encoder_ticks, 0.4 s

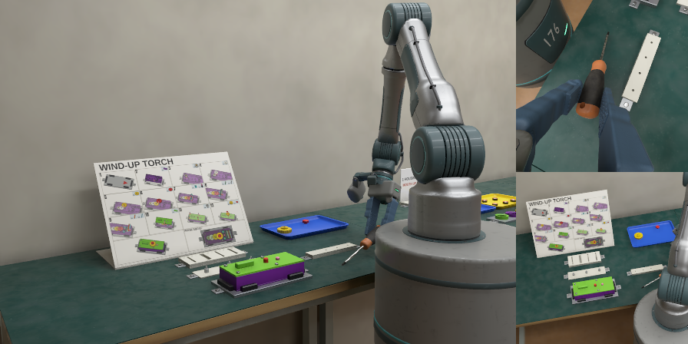R joints 37 35 128 25 45 32, 324 -129 853, -15 48 -87, 99 3 -16, 33. Torso joints 181. Base. Camera -553 1026 1245, 76 -64 -15, -65 -76 -2
2466,2448,3506,2328,2554,2411,33,181,0,0,2048

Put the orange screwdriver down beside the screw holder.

2454,2495,3497,2308,2494,2413,27,182,0,0,2048
